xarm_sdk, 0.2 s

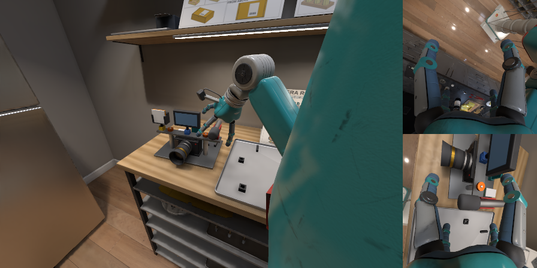R 330 -450 190, 51 -21 -84, -29 -95 6, 126, tips 0 -73 123, 72 0 123, 0 73 123, -73 0 123. L 324 424 627, 0 0 -100, 0 -100 0, 126, tips 0 73 123, 73 0 123, 0 -73 123, -73 0 123. Base. Head -55 28. Camera 128 -75 387, 51 -72 -47, -82 -57 0
right.set_servo_cartesian([329.9, -450.2, 190.0, 176.2, -33.0, -15.1])
right.set_gripper_position(850)
right.move_thumb(0.0, -72.8, 123.4)
right.move_index(72.4, 0.0, 123.0)
right.move_middle(0.0, 72.7, 123.3)
right.move_ring(-72.5, 0.0, 123.2)
left.set_servo_cartesian([324.0, 424.4, 627.3, 179.9, 0.0, 0.0])
left.set_gripper_position(850)
left.move_thumb(0.0, 72.7, 123.1)
left.move_index(72.8, 0.0, 123.1)
left.move_middle(0.0, -72.8, 123.1)
left.move_ring(-72.8, 0.0, 123.1)
base.move(0.0, 0.0, 0.0)
head.move(-55.0, 28.1)

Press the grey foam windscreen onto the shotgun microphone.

right.set_servo_cartesian([324.2, -471.7, 199.2, 186.3, -34.8, -12.2])
right.move_thumb(0.0, -72.0, 123.4)
right.move_index(71.9, 0.0, 123.4)
right.move_ring(-72.4, 0.0, 123.3)
left.set_servo_cartesian([323.8, 424.3, 627.3, 179.9, 0.0, 0.0])
base.move(0.1, 0.0, 0.0)
